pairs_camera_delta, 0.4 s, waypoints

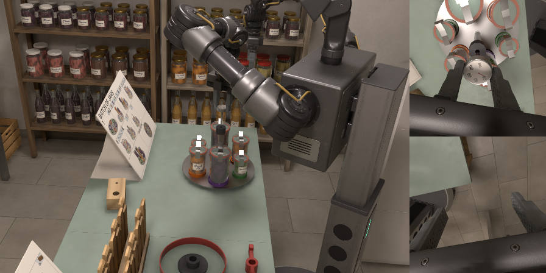R 197 -322 1965, -3 87 50, 3 -50 87, 92. L 63 -107 1635, -3 86 50, 84 29 -45, 38. Base. Camera 993, 4 -87 -50

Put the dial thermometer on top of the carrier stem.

R: position x=+0 y=+0 z=+0 | L: position x=-2 y=+17 z=+9 grip=-10 | base forward=+0 left=+0 turn_left=+0.0
